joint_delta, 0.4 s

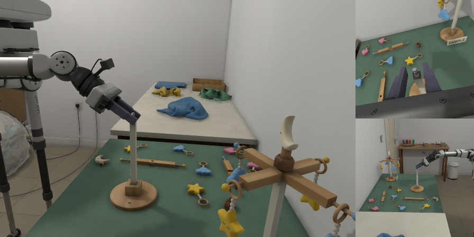R joints 92 100 -83 119 -102 40 29, 777 -187 252, 81 13 -57, 16 -99 1, 30. Torso joints 578. Base. Camera 1032 -778 456, -21 93 -30, 97 23 5

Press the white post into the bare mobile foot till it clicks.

R498505508495512504496500
